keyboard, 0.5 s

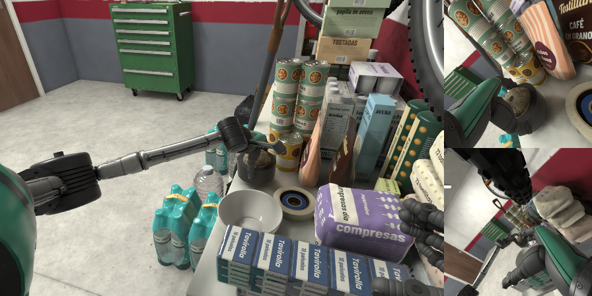R 172 208 166, -75 11 65, 66 0 75, 96, tips 15 -12 123, 21 106 124, 4 106 125, -13 107 122, -28 104 102. L 101 438 640, 11 97 23, -42 26 -87, 84, tips 15 2 124, 24 -95 125, 6 -98 125, -10 -41 57, -22 -41 51. Camera 507, 0 52 85, 100 0 0

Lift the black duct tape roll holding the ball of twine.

L> r50 s1 x15 ring 0 -2 -1
